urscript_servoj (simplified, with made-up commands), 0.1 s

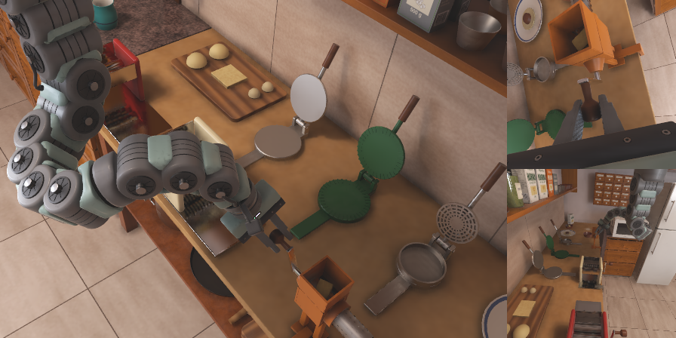R joints 70 4 30 36 79 -30 -114, 393 -362 247, 47 -19 -86, -88 -17 -45, 26. Torso joints 524. Base. Camera 49 -804 1065, 35 58 -74, 88 -47 5
servoj([1.2147, 0.0733, 0.5217, 0.6204, 1.3748, -0.5287, -1.9968])
rq_move(196)
set_torso([0.524])
set_base([0.000, 0.000, 0.0000])

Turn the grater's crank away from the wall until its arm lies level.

servoj([1.2228, 0.0725, 0.5232, 0.6195, 1.3787, -0.5273, -2.0069])
rq_move(207)
